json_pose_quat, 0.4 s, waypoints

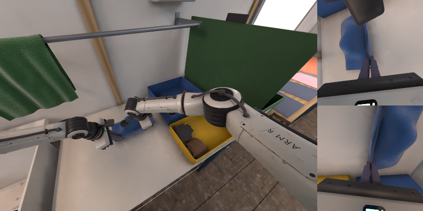R 530 52 815, 32 -19 -93, 87 45 21, 5. L 443 215 813, 35 -24 -91, -87 -45 -21, 6. Base. Head 0 45. Camera 151 0 1357, 71 0 -71, 0 -100 0
{"right": {"position": [0.530, 0.052, 0.815], "rotation": [0.189, 0.523, 0.831, 0.008], "gripper": 0.005}, "left": {"position": [0.443, 0.215, 0.813], "rotation": [0.010, 0.824, -0.523, 0.216], "gripper": 0.006}, "base": [0.000, 0.000, 0.000], "head": [0.000, 0.787]}

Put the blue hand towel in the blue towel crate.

{"right": {"rotation": [0.188, 0.523, 0.831, 0.006], "gripper": 0.000}, "left": {"position": [0.439, 0.214, 0.813], "rotation": [0.012, 0.825, -0.523, 0.214], "gripper": 0.040}, "head": [0.002, 0.787]}
